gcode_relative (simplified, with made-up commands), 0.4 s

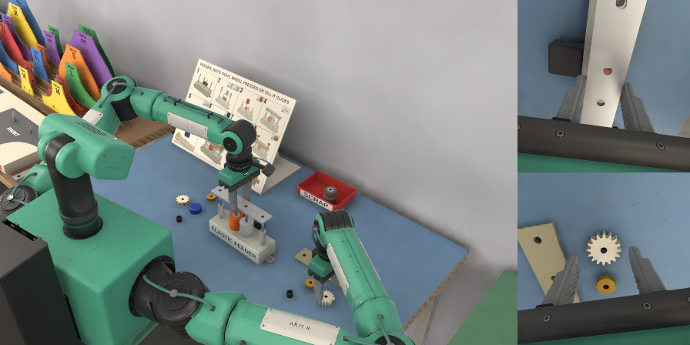R 426 -399 897, 0 -1 -100, -99 17 0, 57. L 483 -93 999, 0 0 -100, -99 17 0, 39. Base. Camera -426 -755 1924, 67 44 -59, 55 -83 0

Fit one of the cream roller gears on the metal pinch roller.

T1 G91 G1 X0.6 Y1.4 Z-15.1
T2 G91 G1 X-0.4 Y-0.7 Z-5.2 A0.0 B0.0 C0.0 S33.2
